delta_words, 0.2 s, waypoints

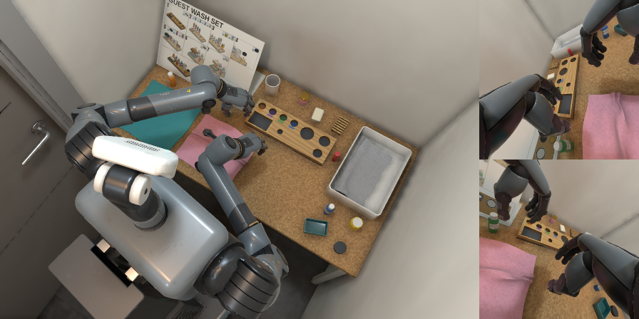R 25 1246 512, 0 100 0, 80 1 59, 45, tips 16 16 124, 26 78 124, 6 78 124, -15 78 121. L -8 1248 661, 0 100 -1, -100 0 -6, 45, tips 16 -16 124, 26 -78 125, 6 -78 124, -15 -78 121. Base. Camera 1408, 0 93 36, 100 0 0

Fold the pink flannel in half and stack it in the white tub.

R left 6 down 7 away 5 ccw 6 open 1t500500500i500501500m500500500r500500500 L left 28 down 8 near 5 ccw 7 open 1t500500500i500499500m500500500r500500500 B500500500
